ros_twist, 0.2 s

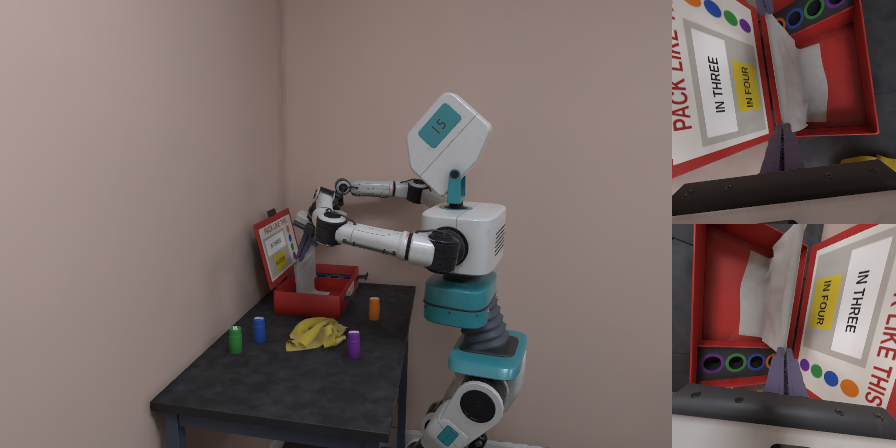R 681 -202 214, 38 18 -91, 88 23 42, 3. L 624 16 214, 45 -10 -89, -88 -23 -42, 3. Base. Camera -274 1495 669, 44 -88 -19, -89 -45 0

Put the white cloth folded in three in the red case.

right_twist: {linear: {x: 0.135, y: 0.033, z: -0.138}, angular: {x: 0.00, y: 0.00, z: 0.00}}
right_gripper: {position: 0.004}
left_twist: {linear: {x: 0.137, y: 0.035, z: -0.137}, angular: {x: 0.00, y: 0.00, z: 0.00}}
left_gripper: {position: 0.005}
cmd_vel: {linear: {x: 0.000, y: 0.000}, angular: {z: 0.00}}
